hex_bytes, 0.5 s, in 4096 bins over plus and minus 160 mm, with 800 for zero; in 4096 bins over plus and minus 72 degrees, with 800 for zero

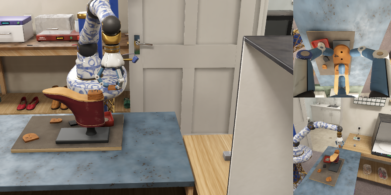R -135 473 1288, 0 100 -1, -46 -1 -89, 44, tips 0 -32 134, 26 14 133, -25 13 132. Base. Camera 721, 0 37 93, 100 0 0

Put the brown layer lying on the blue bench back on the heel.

3E7A4B6BB800800800CC1800800800800800800800800800800800800
